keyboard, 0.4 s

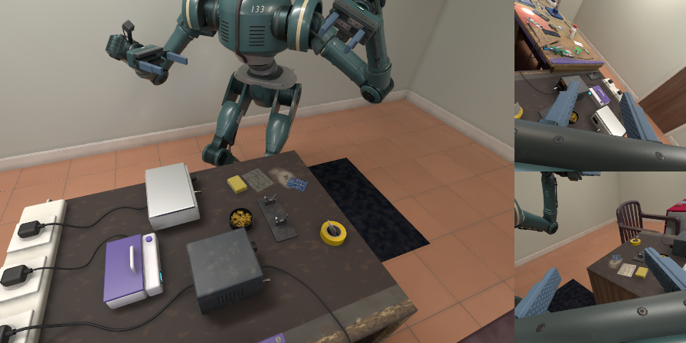R -255 303 815, 91 10 -40, -39 -8 -92, 110. L 174 162 611, -54 20 -82, -81 -37 45, 54. Camera 574, 2 67 74, 100 -2 0

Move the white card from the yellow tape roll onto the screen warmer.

R> a45 f1 s11 i4 e16 L> a2 f66 s65 i6 q8 l6 x10
